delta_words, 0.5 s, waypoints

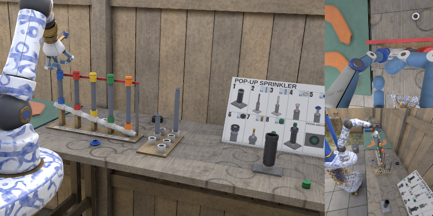R -452 297 1588, 3 86 51, 59 39 -70, 9, tips 0 0 147, 16 10 109, -16 9 108. Base. Camera 581, 1 28 96, 100 -3 0

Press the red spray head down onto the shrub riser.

R right 56 up 15 near 19 tipnear 1 cw 2 open 1t500501500i500500500m500500499 B500500500
